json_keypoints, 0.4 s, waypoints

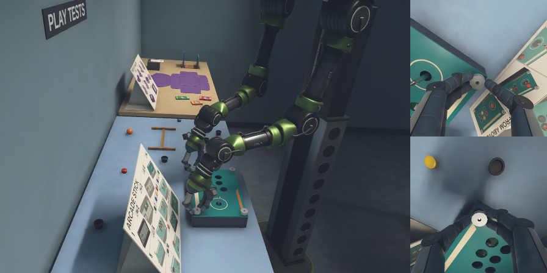R 505 34 81, 0 0 -100, -92 -40 0, 25, tips 0 -22 145, 12 21 146, -12 20 147. L 570 298 81, 0 0 -100, 96 28 0, 20, tips 0 19 145, 12 -18 147, -12 -18 147. Base. Camera 877 1112 820, -32 -83 -46, -95 32 8
{"right": {"points": [504.8, 34.2, 200.7, 525.3, 43.4, 80.7, 484.0, 25.3, 80.7], "thumb": [0.0, -21.8, 145.0], "index": [11.5, 20.8, 146.4], "middle": [-11.5, 19.9, 146.8]}, "left": {"points": [570.0, 298.5, 200.7, 589.3, 303.6, 80.7, 551.1, 292.6, 80.7], "thumb": [0.0, 18.8, 145.4], "index": [11.5, -17.8, 146.8], "middle": [-11.5, -18.3, 146.7]}, "base": [0.0, 0.0, 0.000]}

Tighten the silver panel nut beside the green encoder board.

{"right": {"points": [504.2, 33.4, 200.4, 516.3, 34.5, 80.4, 491.5, 32.8, 80.4], "thumb": [0.0, -21.8, 145.2], "index": [11.5, 13.4, 146.4], "middle": [-11.5, 17.7, 145.9]}, "left": {"points": [568.9, 298.7, 201.4, 588.7, 312.4, 81.3, 549.5, 283.8, 81.4], "thumb": [0.0, 23.6, 145.6], "index": [11.5, -22.2, 147.0], "middle": [-11.5, -21.8, 146.9]}, "base": [0.0, 0.1, 0.000]}
